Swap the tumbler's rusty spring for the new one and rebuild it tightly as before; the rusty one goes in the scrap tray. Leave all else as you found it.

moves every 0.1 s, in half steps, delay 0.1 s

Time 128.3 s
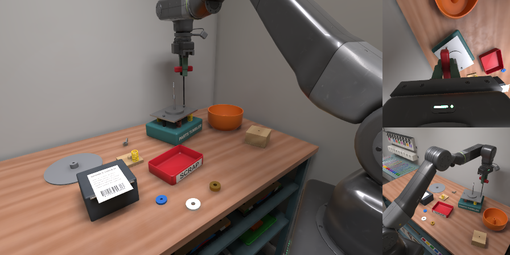C525 R492541466500600500532500405016e526470380

R505500496500598500500
R502506497500560500500
R501508498500520500500
hold
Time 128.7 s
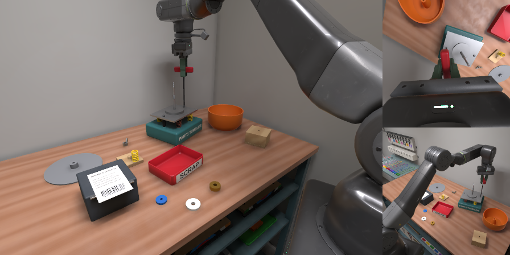C525 R492542466500600500477500403016e526470380

hold
R502500497
hold
R502500497501492498500
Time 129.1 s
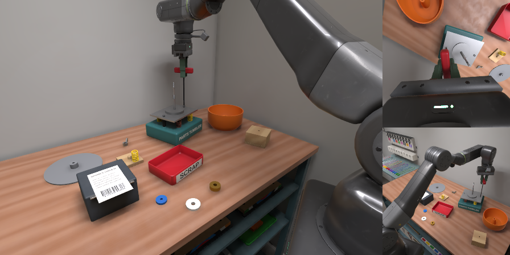C525 R492542466500600500476500403016e526470380

R501500498501454498500
R499500497501414498500
R498500499501398498500
R501500498501394498500
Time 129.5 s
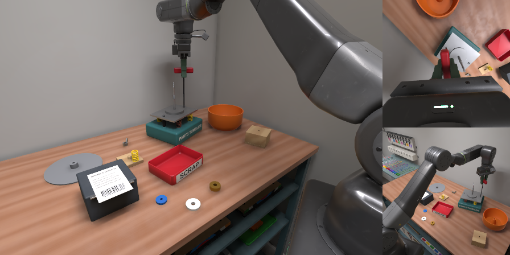C525 R492542466500600500529500404016e526470380

R501500498500392500500
R501500498500392500500
R501500498501392498500
R499500497503392499500
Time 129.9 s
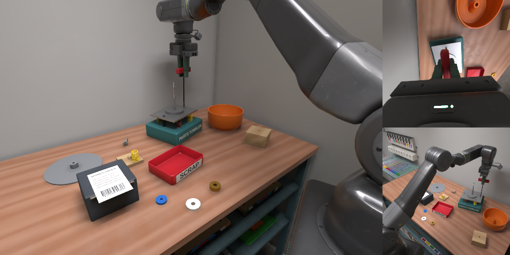C525 R492542466500600500584500446016e526470381

R499500497503392499500
R500500500500392500500
R500500500500392500500
R499500497502394501500
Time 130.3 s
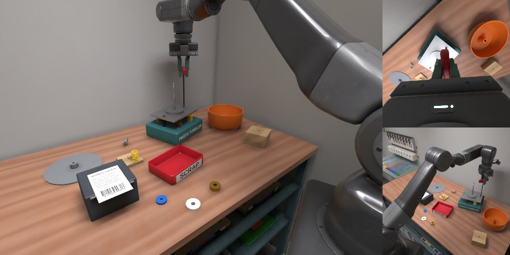C525 R492542466500600499594500535016e526471381

R499500497503394499500
R499500497503392499500
R499500497502392501500
R499500497502392501500
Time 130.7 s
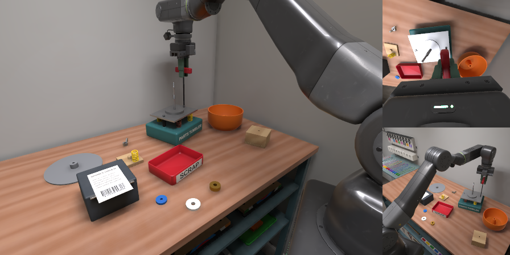C525 R492542466500600500540500592016e526470381

R499500497500392500500
R499500497500392500500
R499500497502392501500
R499500497502394501500
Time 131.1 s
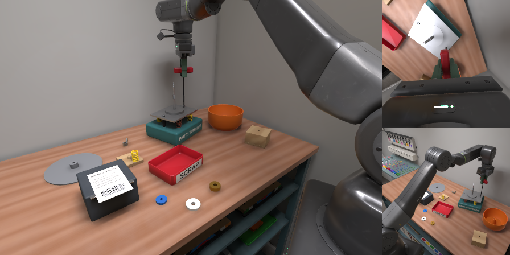C525 R492542466500600500460500592016e526470381

R499500497502394501500
R499500497500392500500
R499500497500392500500
R500500496502394501500
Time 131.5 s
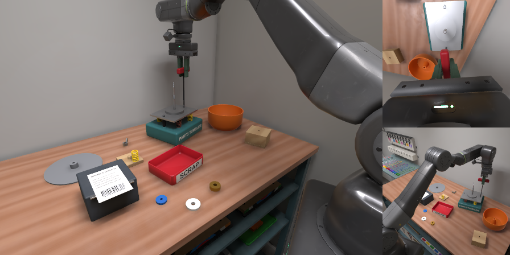C525 R492542466500600500406501534016e526470381

R502500497502394501500
R501500498500400500500
R501500498500438500500
hold
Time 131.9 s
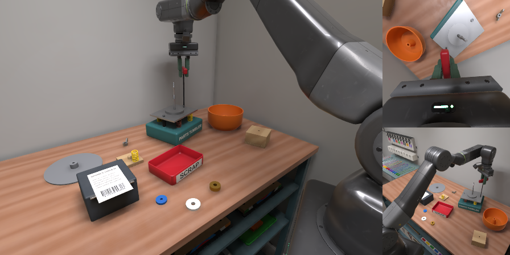C525 R492542466500600500404500471016e526470380

hold
R499500497500500500500
hold
hold
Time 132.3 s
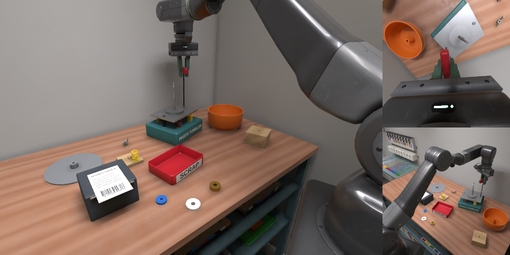C525 R492542466500600500406500467016e526470380

R500482496
R500464496500508500500
R503460490500544500500
R504472481500582500500
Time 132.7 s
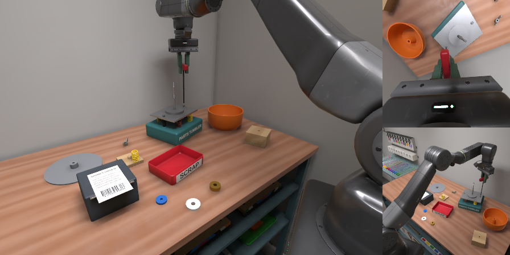C525 R492537465500600500402500481016e527468379

R505482475500598500500
R504486472501602498500
R504490472500602500500
R502490471500602500500
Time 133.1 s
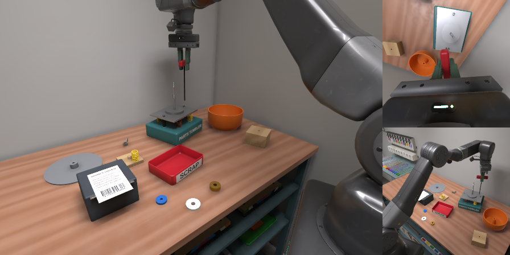C525 R493534460500600500416500554016e528462375

R502492471500602500500
R500494472500602500500
R498494471500604500500
R496494470500604500500
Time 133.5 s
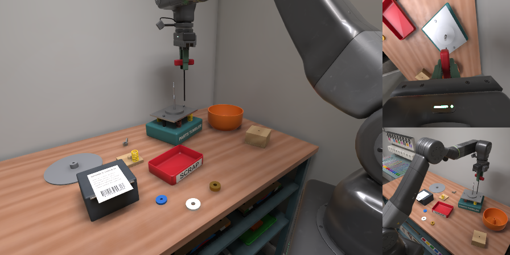C525 R493533455500600500470500595016e529458372

R494494471500602500500
R491496472500602500500
R491498472500602500500
R490498473500602500500
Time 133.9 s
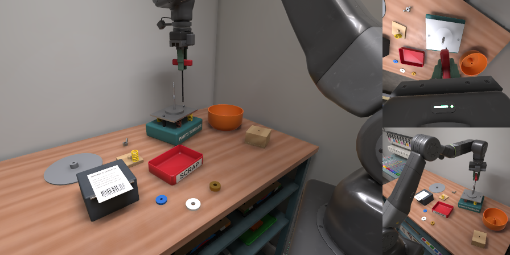C525 R491532449500600500555500584016e529454366

R486498476500604500500
R483500477500604500500
R481500477502602501500
R480500479502602501500
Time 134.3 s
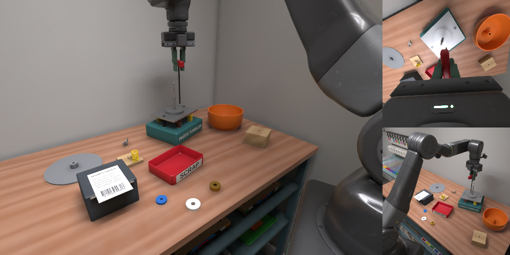C525 R487533444500600500598500520016e528452363

R480502482499602502500
R478502485499604502500
R477504487500604500500
R477504487500602500500
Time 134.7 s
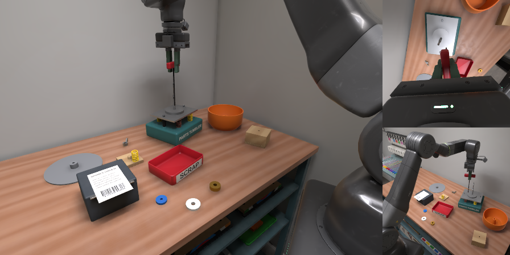C525 R483533441500600500588500453016e527452362

R477506487502602501500
R477508487502602501500
R480512491500602500500
R483514493500596500500
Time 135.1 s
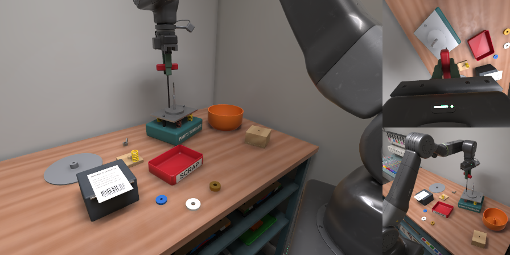C525 R477535439500600500529500404016e524453362

R490508494502560501500
R498500496502520501500
hold
hold
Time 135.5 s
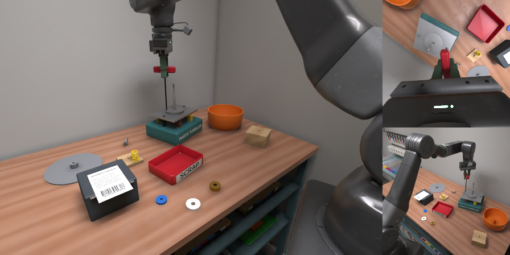C525 R476537439500600501493501400016e522454362

hold
hold
R491506492
R481514489
R484518491500502500500
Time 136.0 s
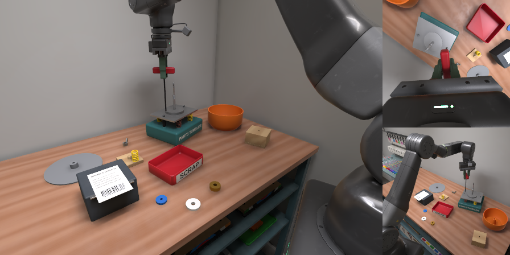C525 R473539438500600501493501400016e521455362

R495516497
R499516497
R502514497
R502508497
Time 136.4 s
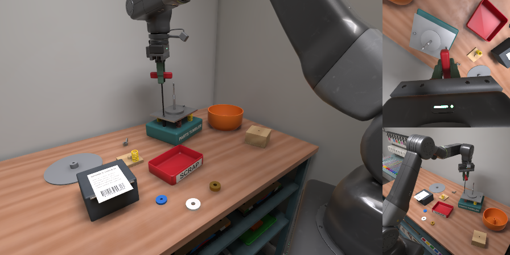C525 R473543437500600501492501400016e520456362

hold
hold
R500500500498454499500
R500500500498408499500
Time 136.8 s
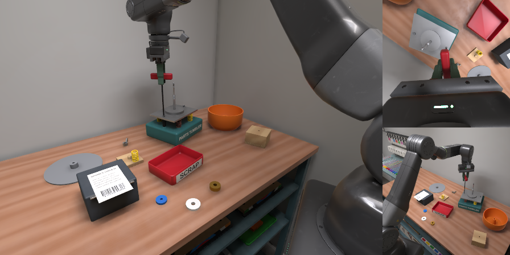C525 R472543438500600500506500400016e520457362

R501500498500394500500
R501500498500394500500
R501500498500394500500
R501500498500392500500
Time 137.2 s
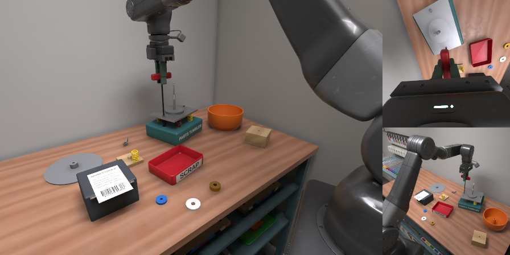C525 R472543438500600500576500435016e520457363

R501500498500392500500
R501500498500394500500
R501500498500394500500
R501500498500392500500
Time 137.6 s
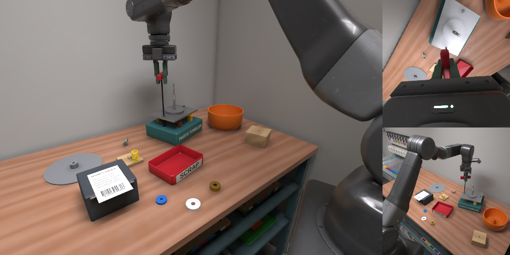C525 R472543438500600500599500511016e520457363

R499500497500392500500
R499500497500392500500
R499500497502394501500
R501500498501394503500
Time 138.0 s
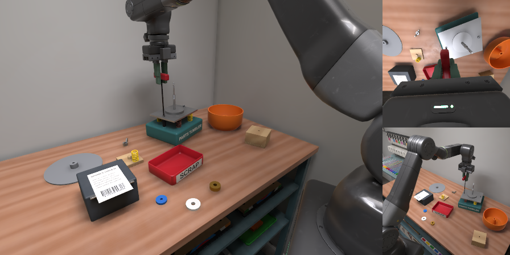C525 R472543438501600500560500580016e520457363

R501500498499392502500
R499500497500392500500
R499500497502394501500
R499500497501394503500
